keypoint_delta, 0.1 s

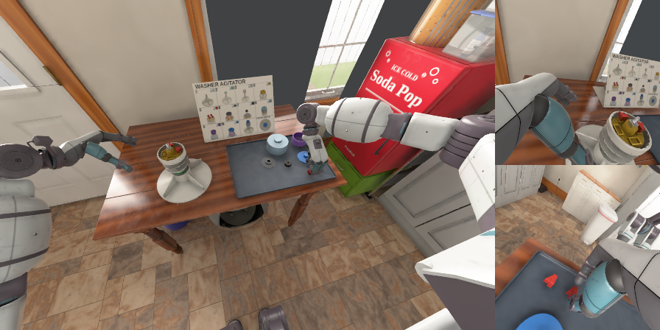R 298 611 469, 0 100 -1, 21 -1 -98, 12, tips 22 35 153, 23 81 155, 9 54 93. L -432 444 410, 67 71 21, 31 0 -95, 119, tips 21 14 152, 30 -130 154, 6 -130 154. Base. Head -17 51. Camera 1403, 0 78 63, 100 0 0

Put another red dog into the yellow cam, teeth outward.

R500510500500500500500500500t500500500i500500500m500500500 L500500500t500500500i500500500m500500500 B500500500
